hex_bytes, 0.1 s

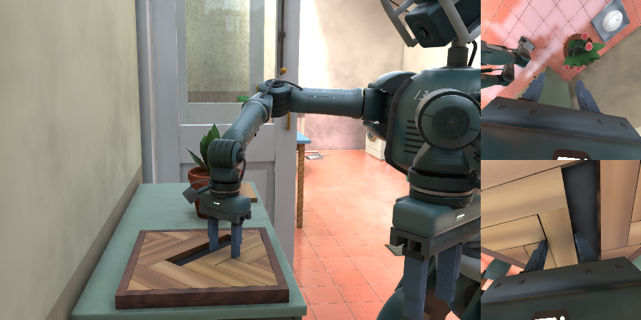R -34 392 952, -1 100 -1, -76 0 65, 54. L 219 264 491, 0 100 0, -78 0 -62, 58. Base. Camera 433, 0 20 98, 100 0 0

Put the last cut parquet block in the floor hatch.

80080080080080080078880080080080080080078E800800800
